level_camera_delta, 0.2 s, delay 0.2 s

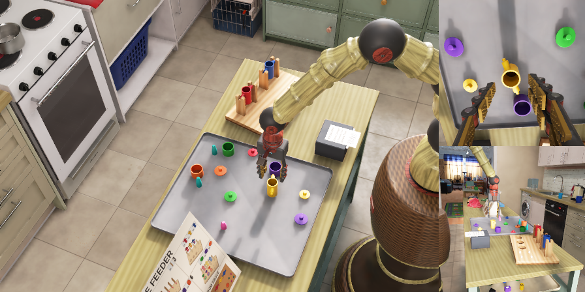R 73 1465 1057, 0 100 1, -90 0 43, 58. Base. Camera 1580, -6 77 63, 100 7 0

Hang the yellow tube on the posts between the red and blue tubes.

R499502497499500500500 B500500500
